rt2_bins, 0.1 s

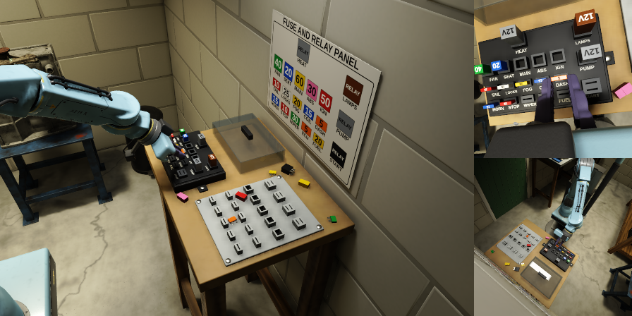R 578 191 925, 64 1 -77, 1 -100 0, 17. Base. Camera 425 -567 1509, 31 71 -63, 92 -40 0

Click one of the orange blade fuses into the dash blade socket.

0 128 128 126 128 128 128 255 128 128 128
